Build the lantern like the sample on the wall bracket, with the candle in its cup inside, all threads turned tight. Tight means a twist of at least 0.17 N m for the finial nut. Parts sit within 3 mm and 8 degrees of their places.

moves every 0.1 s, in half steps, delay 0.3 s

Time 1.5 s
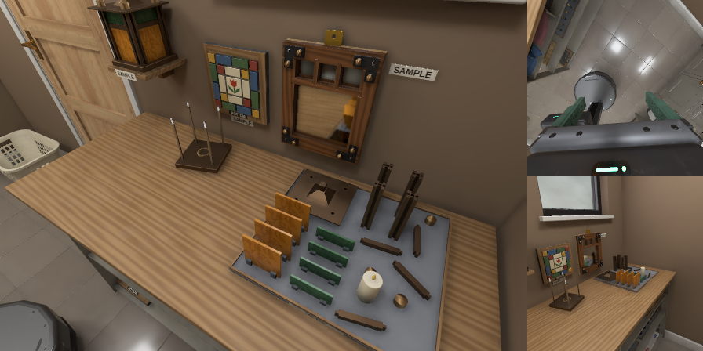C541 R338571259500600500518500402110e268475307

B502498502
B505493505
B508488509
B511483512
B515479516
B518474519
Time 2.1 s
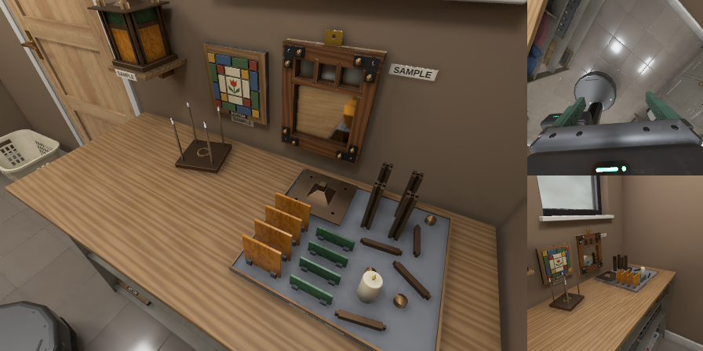C541 R340570259500600500519500402110e269475306

B521470523
B524465526
B528462529
B530458531
B532455534
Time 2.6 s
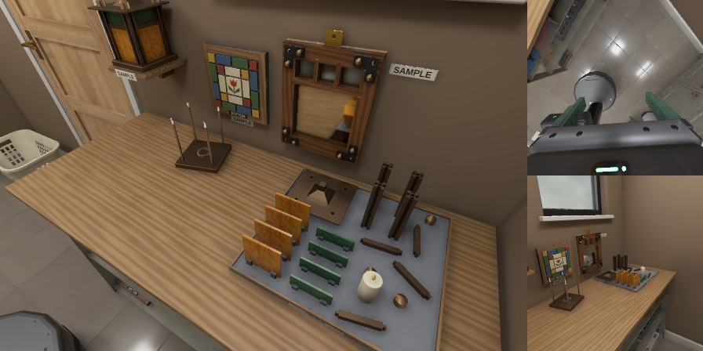C541 R355570256500600500526500403110e280475299

B535452537
B537449539
B539447540
B541445542
B542443544
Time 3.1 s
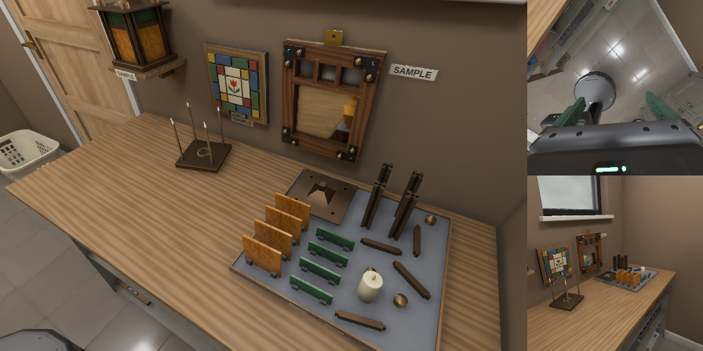C541 R380570253500600500537500407110e302475286

B543441545
B544441545
B544440546
B544440546
B544440546
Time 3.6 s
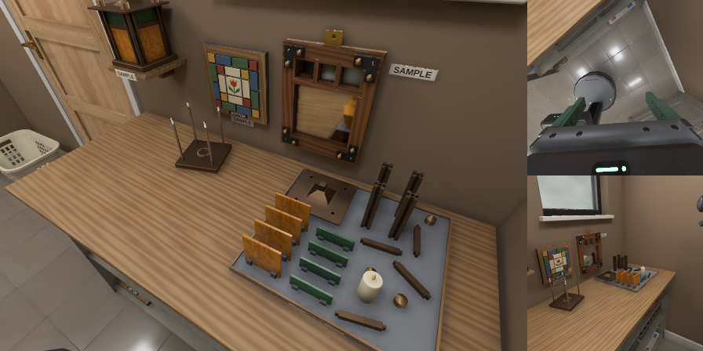C541 R420570254500600500552500415110e334475274

B544441546
B544441545
B543442544
B541444543
B539446541
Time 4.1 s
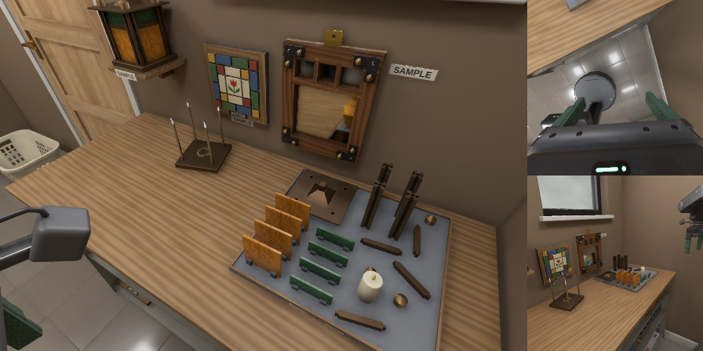C541 R458570262500600500566500425110e369475267

B537449539
B536451537
B534454535
B531457533
B528461530
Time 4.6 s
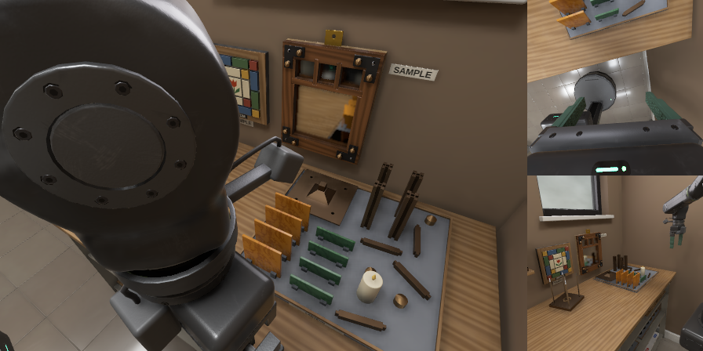C541 R491570274500600500577500436110e403475266

B525465527
B522469524
B519473520
B516477517
B512482514
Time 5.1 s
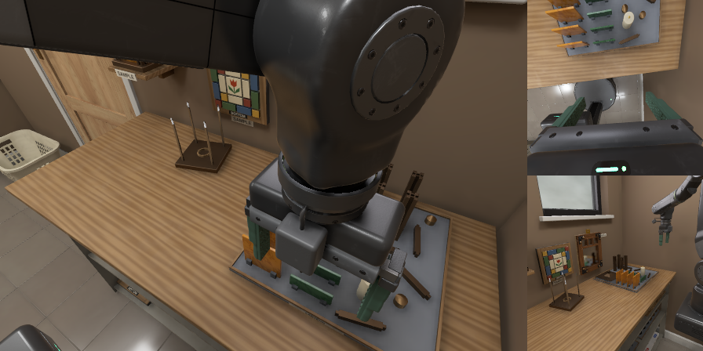C541 R513570287500600500584500445110e428475268

B509486510
B506491506
hold
hold
hold
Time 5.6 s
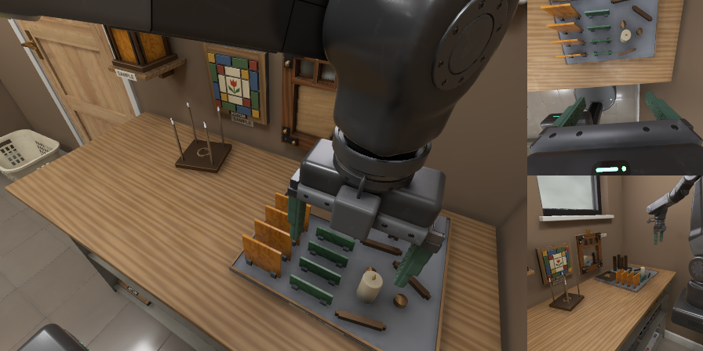C541 R523570293500600500587500450110e440475271

hold
hold
hold
hold
hold
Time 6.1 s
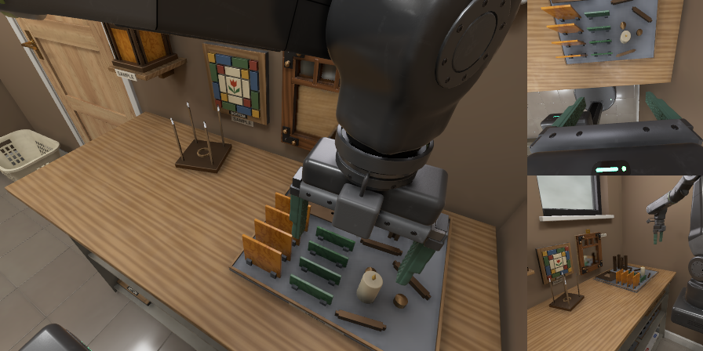C541 R524570294500600500587500450110e442475271

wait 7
R495482505500498500460
R489468515500492500460
R474466542500484500460
R460476574500476500462
R447494599500470500500
R441510610500466500500
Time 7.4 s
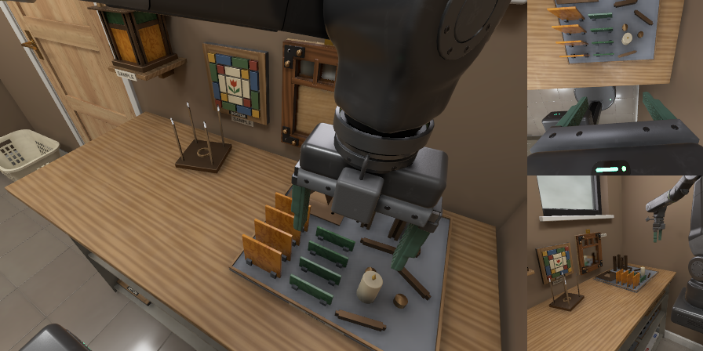C541 R522566296500600500589500454089e440474271

R438518613500462500500
R438520613502460500500
R440520615502460500500
R440522615500458502500
R440522615500456502500
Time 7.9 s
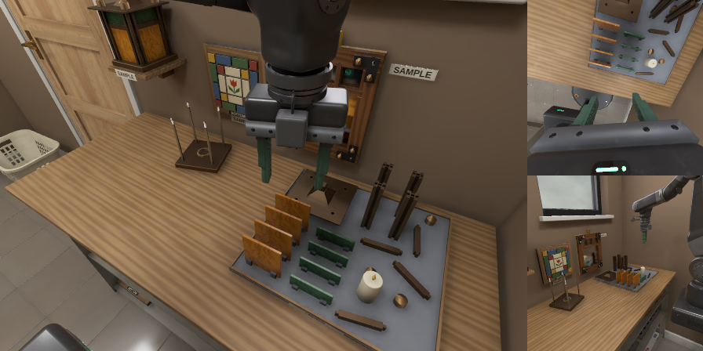C541 R508567323500600499598500482062e436474276

R440522615502454500500
R438520613502452500500
R438520613502452502500
R440522615502454502500
R442522614500454500500
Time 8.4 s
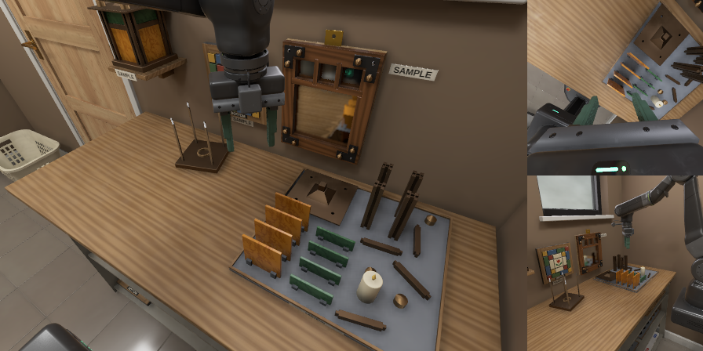C541 R494572351500600499598500518062e435477289

R440520615500452500500
R440520613502452500500
R440520613502456502500
R440520613502458502500
R442522612502458500500
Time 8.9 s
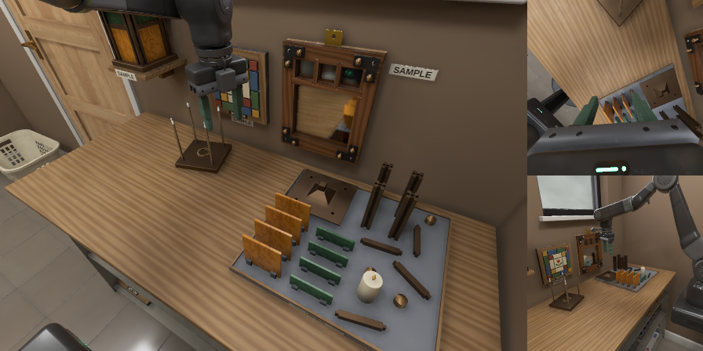C541 R476578385500600499578500562062e434485308

R442520612502460500500
R442520612500462500500
R442522612500466502500
R443524610502468502500
R446526603502470500500
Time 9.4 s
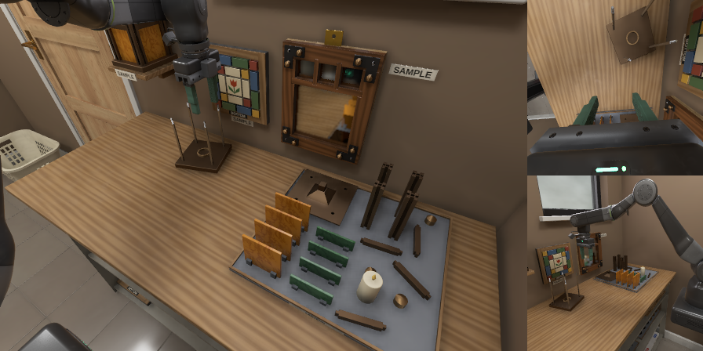C541 R460584416500600499549500587062e430498329

R454534583502480500500
R466542562502488500500
R483536534
R495526513
R500510500
